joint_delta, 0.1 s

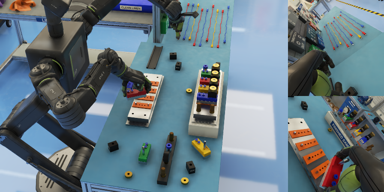R joints 104 52 -85 133 77 -75 57, 389 -109 123, 0 0 -100, 88 47 0, 79, tips 15 1 125, 24 95 126, 7 95 125, -10 43 56, -22 41 51. L joints 130 42 -134 90 87 -99 122, 508 388 131, 0 3 -100, -3 -100 -3, 24, tips 17 -20 106, 16 -74 107, 7 -44 74, -10 -40 66, -21 -39 60. Torso joints 332. Base. Camera 722 -1368 1122, -18 77 -62, 98 21 -3

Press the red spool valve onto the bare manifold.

R520356467462445430706485t501523500i499489501m500490500r500500500l501499501 L502501500500501499499500t500500500i500500500m500500499r500500500l500500499 T499
